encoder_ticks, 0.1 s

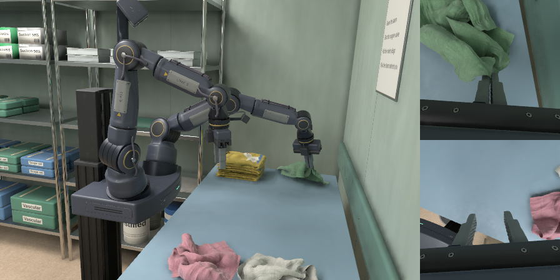R joints -68 22 -66 103 5 66 -28, 410 -163 1061, 4 7 -100, 50 -86 -4, 45. L joints -13 65 -41 42 0 63 70, 709 301 947, 22 30 -93, 95 -30 12, 2. Torso joints 513. Base. Camera 664 -1243 1409, -25 94 -24, 96 27 3
1272,2301,1297,3223,2102,2797,1726,45,1897,2786,1586,2528,2043,2762,2845,2,513,0,0,2048

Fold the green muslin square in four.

1271,2272,1294,3247,2093,2771,1705,45,1861,2742,1592,2570,2033,2758,2812,6,513,0,0,2048
